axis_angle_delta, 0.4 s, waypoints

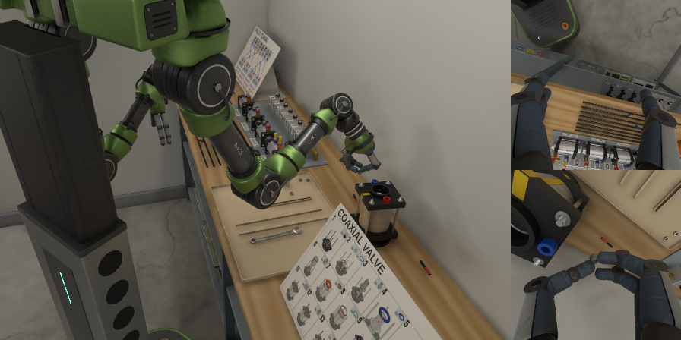R 634 -360 1037, 24 -4 -97, -3 100 -5, 1, tips 0 -10 130, 12 10 131, -12 5 129. L 414 320 1040, 0 0 -100, 42 91 0, 126, tips 0 75 145, 12 -74 147, -12 -74 147. Base. Camera -461 -785 1780, 66 51 -55, 61 -79 1

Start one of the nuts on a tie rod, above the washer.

right position: 1.0 -6.9 1.7; rotation: -0.04 0.42 0.91 30.2; gripper: 0.0; thumb: 0.0 0.5 -0.3; index: 0.0 -0.6 -0.3; middle: 0.0 0.0 0.0
left position: 0.0 0.0 0.0
base: 0.0 0.0 0.0
